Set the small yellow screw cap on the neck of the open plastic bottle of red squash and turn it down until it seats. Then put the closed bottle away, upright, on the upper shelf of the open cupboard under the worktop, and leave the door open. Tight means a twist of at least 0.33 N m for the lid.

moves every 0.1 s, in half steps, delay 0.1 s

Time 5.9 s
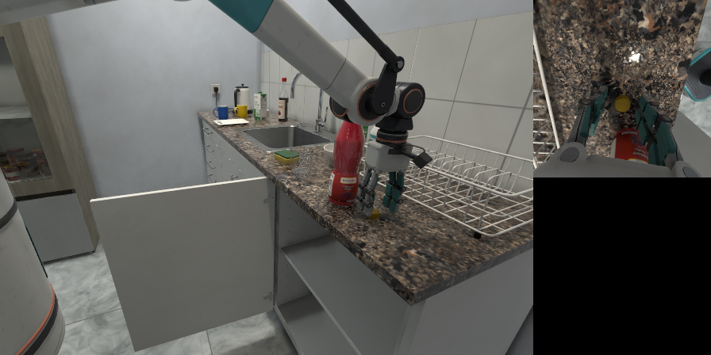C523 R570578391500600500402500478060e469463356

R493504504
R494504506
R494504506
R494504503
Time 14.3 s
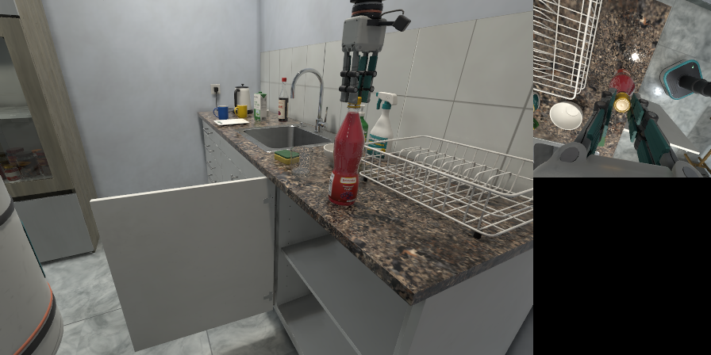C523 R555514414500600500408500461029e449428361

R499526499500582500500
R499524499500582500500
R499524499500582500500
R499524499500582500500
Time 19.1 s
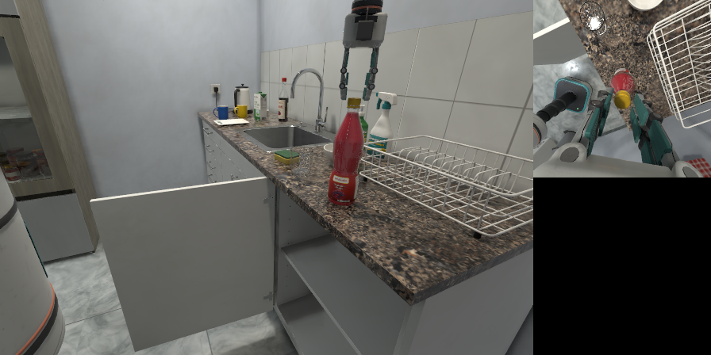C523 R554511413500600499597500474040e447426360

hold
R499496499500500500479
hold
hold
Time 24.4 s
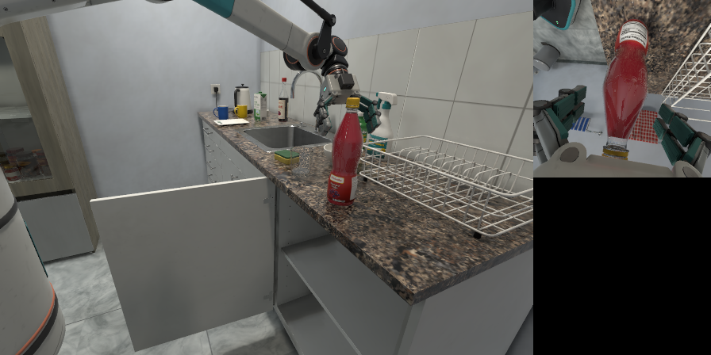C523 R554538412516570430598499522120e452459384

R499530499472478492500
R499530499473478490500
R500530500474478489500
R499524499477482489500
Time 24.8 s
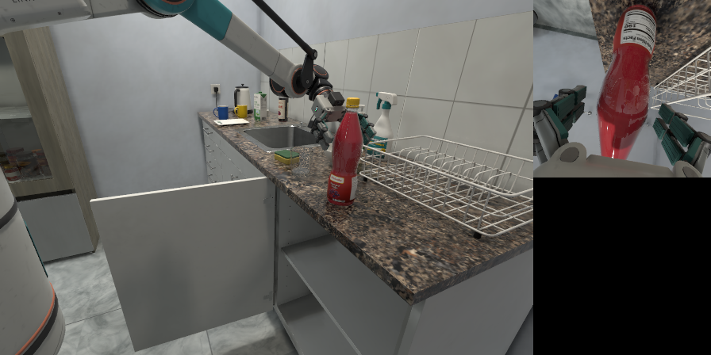C523 R555544412531555422593499537120e451463388

R499520499483486492500
R497514500489490494500
R499506499493494496500
R499502499
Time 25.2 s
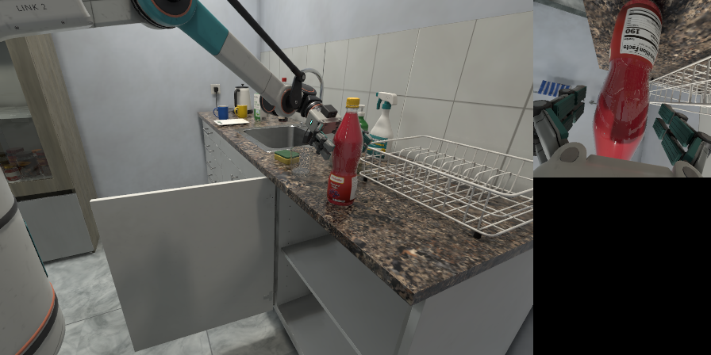C523 R555549412542542420589499546120e449468391

R497498497499500499500
hold
R497496500
R497496500500500500460
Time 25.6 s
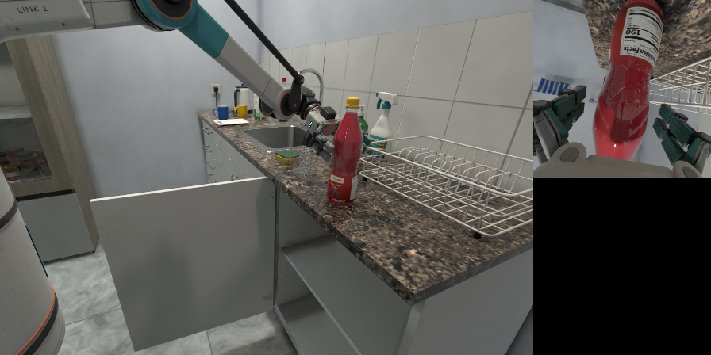C523 R555549412543542420589499546120e449469391

R496496499500500500460
R497496497500500500460
R499496499500500500460
R499498499501500499460
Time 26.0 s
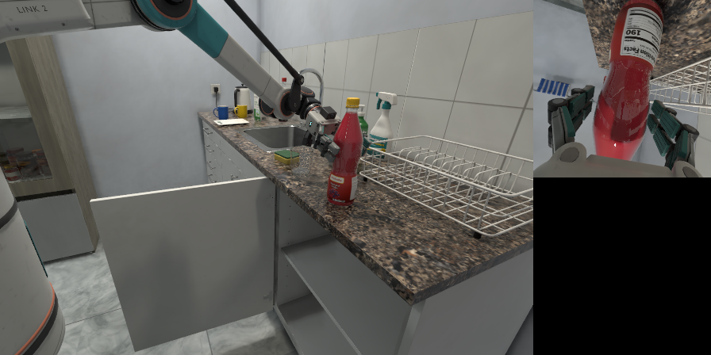C523 R555549411543542420589499546089e449469391

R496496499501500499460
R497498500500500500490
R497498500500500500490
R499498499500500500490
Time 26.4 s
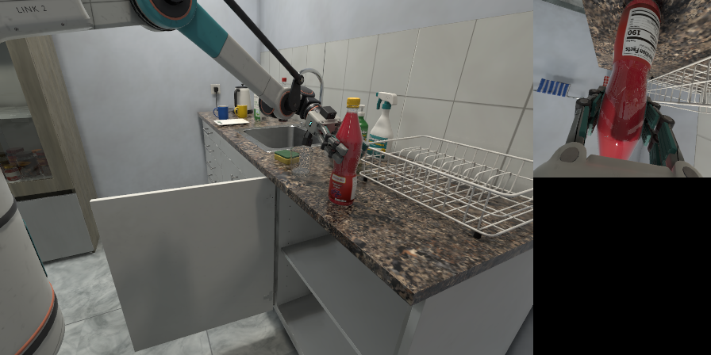C523 R555549412543541420589498546064e449469391

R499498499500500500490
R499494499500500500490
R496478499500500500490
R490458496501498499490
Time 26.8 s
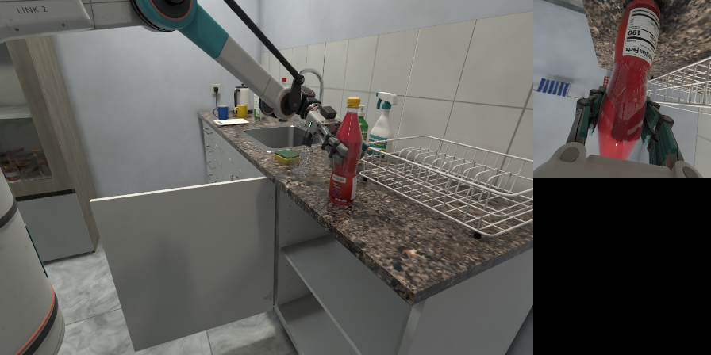C523 R555548412542542420589499546063e449468391

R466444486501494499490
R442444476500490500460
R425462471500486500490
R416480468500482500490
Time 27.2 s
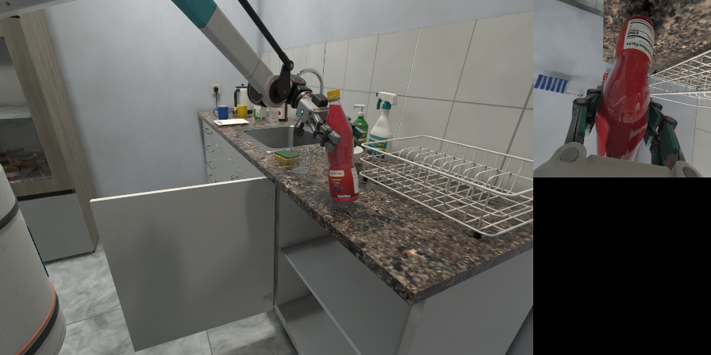C523 R544539407549542423585498553069e443447388

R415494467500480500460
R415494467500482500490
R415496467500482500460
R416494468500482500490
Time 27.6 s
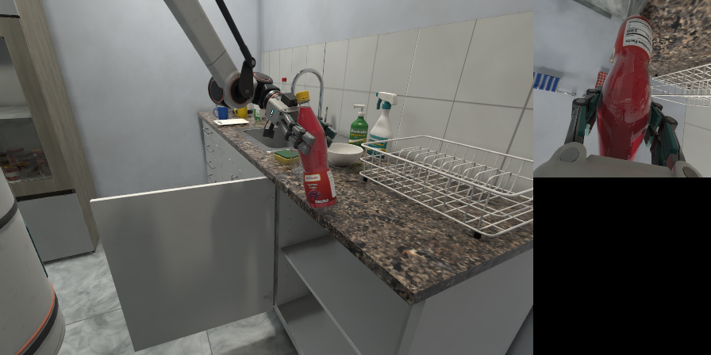C523 R526539400561542432575498566070e433432385

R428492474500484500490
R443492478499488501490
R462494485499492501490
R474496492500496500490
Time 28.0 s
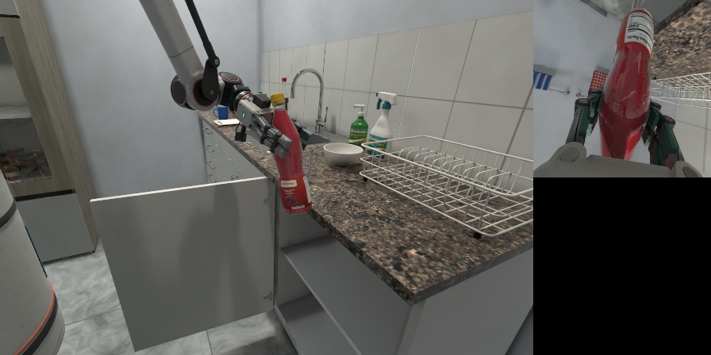C523 R513539395567542439567499574065e427425384

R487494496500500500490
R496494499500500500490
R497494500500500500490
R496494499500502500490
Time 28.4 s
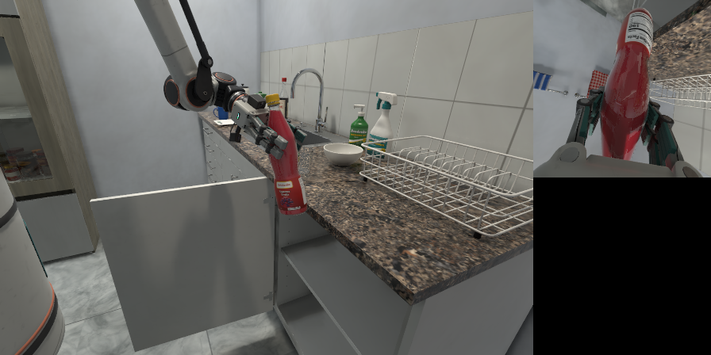C523 R512539395568542440567499574062e427424384

hold
hold
R511488506503500503500
R528484511506500506500
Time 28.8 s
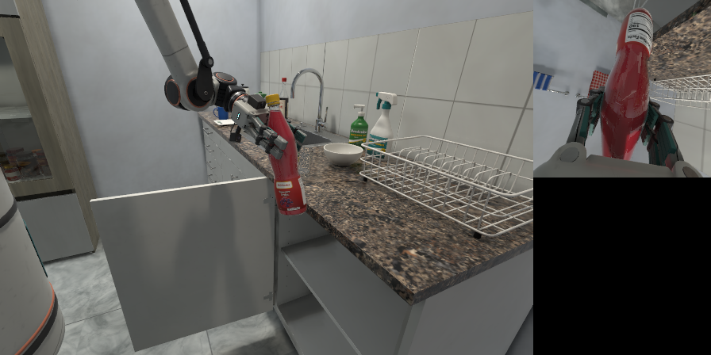C523 R513539395567544440567499574062e427424383

R545482517510500510500
R555480521513498513500
R561482524513498513500
R562486525513498513500
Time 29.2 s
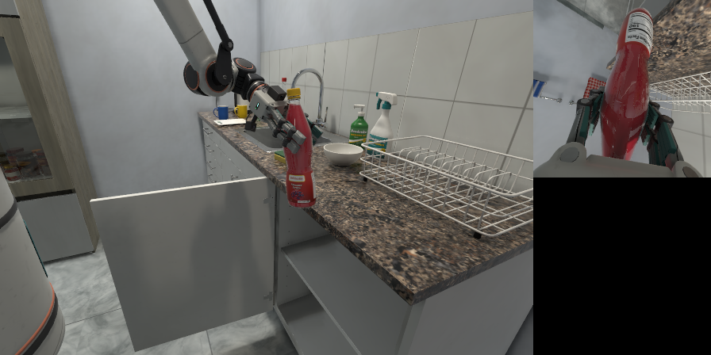C523 R526537399562555444568499574062e430422378

R565490525511498511500
R564492524510498510500
R564492524
R561494524
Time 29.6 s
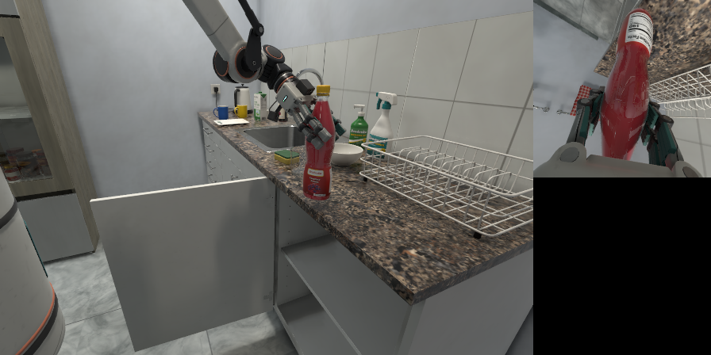C523 R541536405558563448568499574062e436426377

R545506519500500500500
R528514514
R513514507
R501510501
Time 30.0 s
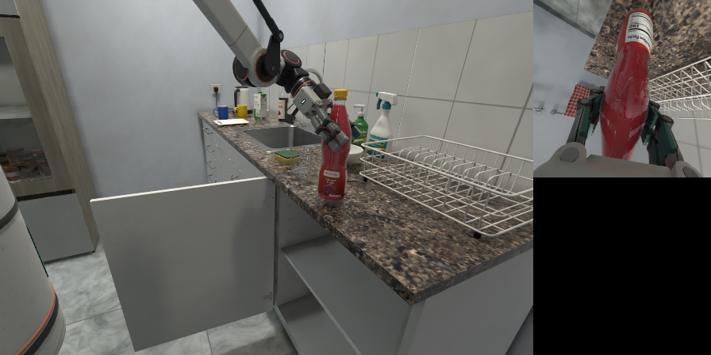C523 R549540408557563448568499574062e440432379

hold
R496494499
hold
hold
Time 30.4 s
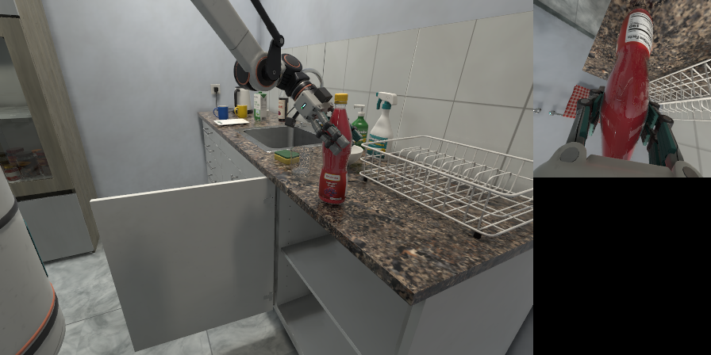C523 R550542408558563448568499574062e441433379

hold
R497496500
R497500500
R497502500
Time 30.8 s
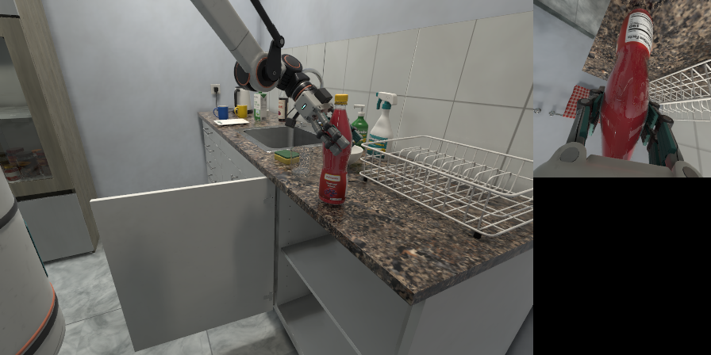C523 R550543408558563448568499574062e441434380

R494502500
R494502500
R496502499
R496504499501500501500
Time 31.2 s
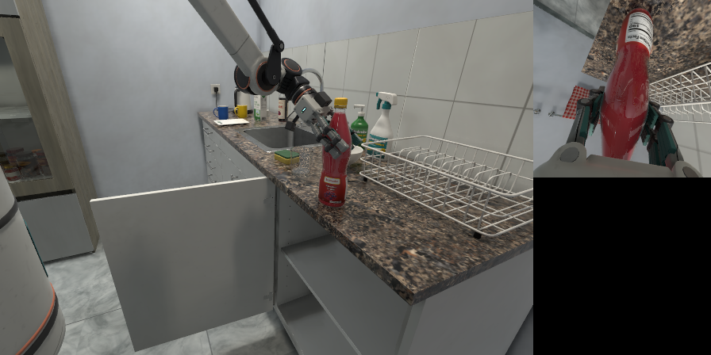C523 R550544408558563448568499574062e441435380

R497492500
hold
hold
hold
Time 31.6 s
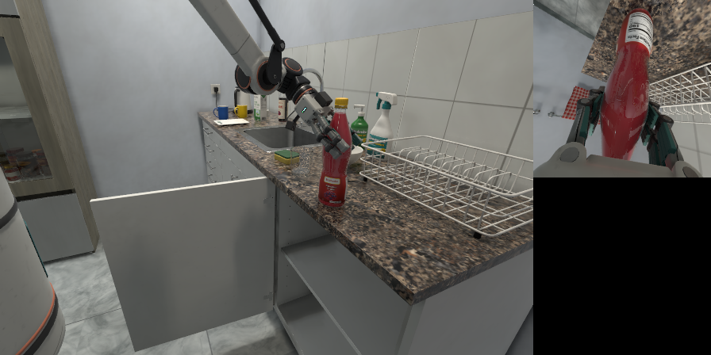C523 R550544408557564448568499574062e442435380

hold
hold
R496496499500500500540
R496496499500500500540
